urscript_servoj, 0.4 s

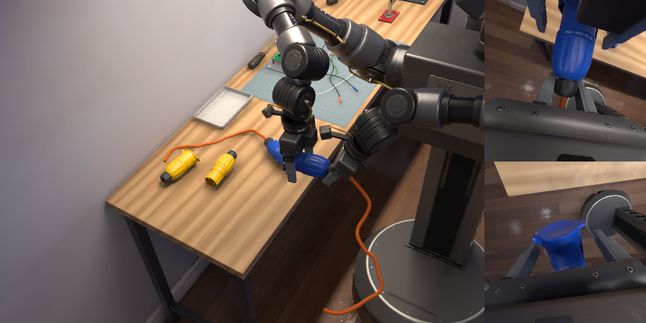R joints -32 140 45 122 -62 34 68, 435 -301 266, 1 7 -100, -99 -11 -2, 96. L joints 125 -12 -104 90 -40 21 -55, 428 -220 260, 5 -47 -88, -99 -12 1, 33. Torso joints 688. Camera 1199 150 1191, -54 -45 -71, -55 83 -10
servoj([-0.5653, 2.4455, 0.7911, 2.1307, -1.0739, 0.5950, 1.1931]) # right
rq_move(33) # right
servoj([2.1786, -0.2171, -1.8091, 1.5654, -0.6967, 0.3638, -0.9656]) # left
rq_move(180) # left
set_torso([0.688])

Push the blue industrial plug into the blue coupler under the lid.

servoj([-0.5750, 2.5002, 0.7801, 2.1213, -1.2545, 0.5178, 1.1109]) # right
servoj([2.1799, -0.2146, -1.8080, 1.5703, -0.6963, 0.3598, -0.9646]) # left
rq_move(255) # left
